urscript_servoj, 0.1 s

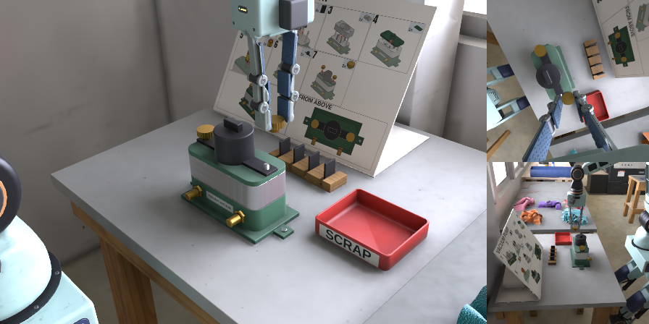R joints 4 8 -4 108 0 65 -92, 437 -56 184, -1 0 -100, 99 -10 -1, 28. Torso joints 279. Camera -55 -538 513, 57 64 -51, 73 -68 -5
servoj([0.0734, 0.1345, -0.0684, 1.8861, 0.0073, 1.1265, -1.6132])
rq_move(202)
set_torso([0.279])

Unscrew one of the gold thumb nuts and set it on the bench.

servoj([0.0322, 0.1866, -0.0989, 1.8450, 0.0205, 1.1171, -1.1450])
rq_move(220)
